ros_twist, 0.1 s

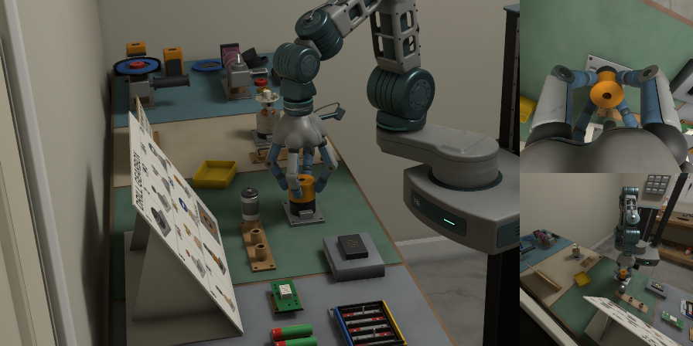R 409 -97 71, 0 1 -100, 71 70 0, 49, tips 0 -33 156, 34 0 157, 0 35 157, -34 0 157. Base. Camera 1201 1320 838, -40 -82 -41, -88 46 -6

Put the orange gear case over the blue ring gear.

twist: {linear: {x: 0.000, y: 0.000, z: 0.000}, angular: {x: 0.00, y: 0.00, z: 0.00}}
gripper: {position: 0.034}
thumb: {thumb_x: 0.000, thumb_y: 0.000, thumb_z: 0.000}
index: {index_x: 0.000, index_y: 0.000, index_z: 0.000}
middle: {middle_x: 0.000, middle_y: 0.000, middle_z: 0.000}
ring: {ring_x: 0.000, ring_y: 0.000, ring_z: 0.000}
cmd_vel: {linear: {x: 0.000, y: 0.000}, angular: {z: 0.00}}
